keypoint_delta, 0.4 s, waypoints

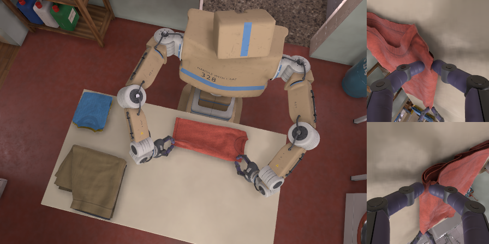R -49 1233 235, 57 75 33, 20 -51 83, 5, tips 0 -13 144, 0 9 143. L 274 1229 152, -35 76 55, -20 51 -83, 9, tips 0 14 146, 0 -12 146. Base. Camera 1263, 0 96 27, 100 0 0

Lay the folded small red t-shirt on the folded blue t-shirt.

R498500492495514476506486522t500488502i500516503 L498500492495513480505488520t500511500i500487501 B500500500
